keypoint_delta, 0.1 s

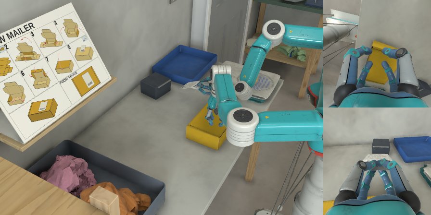R 187 903 1409, -77 25 58, 57 69 46, 2, tips 0 -7 123, 8 0 123, 0 8 123, -8 0 124. L 228 897 1139, 2 100 -2, -84 1 -55, 36, tips 0 24 123, 24 0 123, 0 -25 123, -24 0 123. Base. Camera 1868, 1 59 81, 100 -1 0

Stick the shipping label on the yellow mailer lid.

R522503469499500498493494495t500505498i494502497m500495498r505502498 L461501523493499501503499501t500500500i500500500m500500500r500500500 B500500500
